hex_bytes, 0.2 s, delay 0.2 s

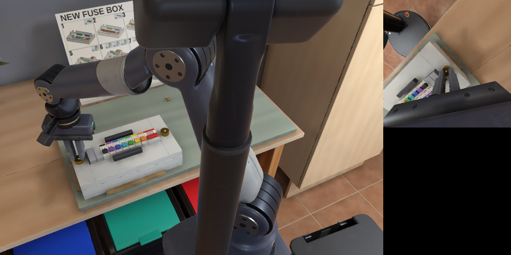R -275 700 613, 1 100 0, -100 1 -2, 11. Camera 806, 2 70 72, 100 -3 0

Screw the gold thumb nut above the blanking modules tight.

8058078148098063DEE5D
